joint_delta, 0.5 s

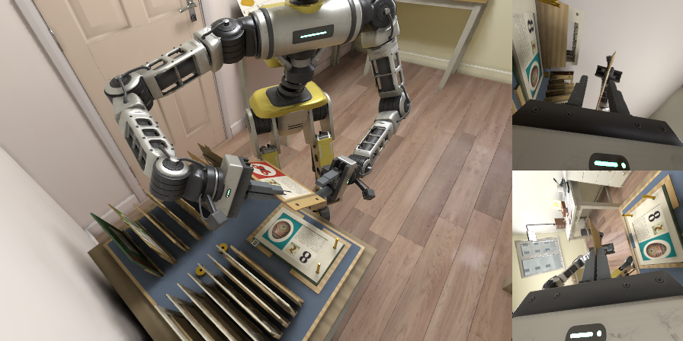R joints 72 68 -78 86 -33 67 -9, 473 -235 223, 8 89 -45, 22 -45 -86, 2. L joints 22 17 -61 87 14 25 -75, 427 -110 131, 45 -84 31, -14 28 95, 36. Torso joints 386. Base. Camera 804 -340 642, -69 14 -71, 28 96 -7

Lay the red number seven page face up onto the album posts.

R487493502504514484498499 L505464498448490619503500 B500500500
